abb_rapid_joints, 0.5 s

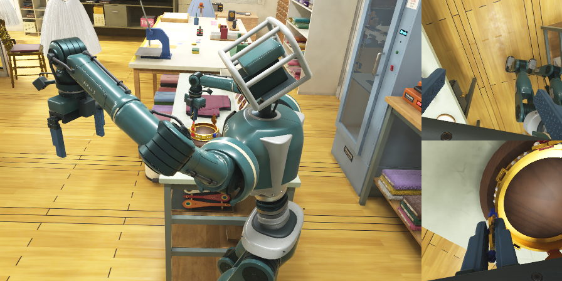R joints 84 55 -85 60 86 -85 110, 554 -475 107, 6 -2 -100, -96 28 -6, 10. L joints 4 128 21 87 130 -112 11, 328 433 458, 0 0 -100, 0 -100 0, 110. Torso joints 421. Base. Camera -269 930 870, 40 -78 -48, -88 -48 5
T_ROB_R: MoveAbsJ [83.5,55.4,-84.9,59.7,85.5,-84.7,110.3], vmax, fine, tool0;
T_ROB_R: g_MoveTo 9.6;
T_ROB_L: MoveAbsJ [3.7,127.6,20.8,87.0,129.6,-111.8,11.0], vmax, fine, tool0;
T_ROB_L: g_MoveTo 110.0;
Set_torso [421.3];
Set_base [0.0,0.0,0.0];

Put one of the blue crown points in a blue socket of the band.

T_ROB_R: MoveAbsJ [82.2,55.2,-84.8,59.3,85.4,-83.3,110.2], vmax, fine, tool0;
T_ROB_R: g_MoveTo 0.4;
